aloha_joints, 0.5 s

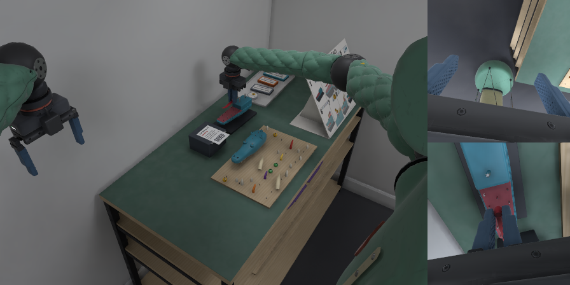R joints 68 55 -76 52 83 -79 -89, 888 -735 124, -1 0 -100, -100 9 1, 11. L joints 101 38 -88 100 100 -97 63, 784 115 498, 0 0 -100, 0 -100 0, 110. Torso joints 769. Base. Camera 153 374 1007, 46 -60 -65, -81 -58 -4
[1.760, 0.657, -1.530, 1.745, 1.739, -1.694, 1.102, 1.00, 1.194, 0.955, -1.328, 0.904, 1.444, -1.380, -1.546, 0.10, 0.769, 0.000, 0.000, 0.000]

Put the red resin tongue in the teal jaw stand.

[1.760, 0.657, -1.530, 1.746, 1.739, -1.694, 1.102, 1.00, 1.191, 0.941, -1.328, 0.872, 1.440, -1.370, -1.584, 0.00, 0.769, 0.000, 0.000, 0.000]
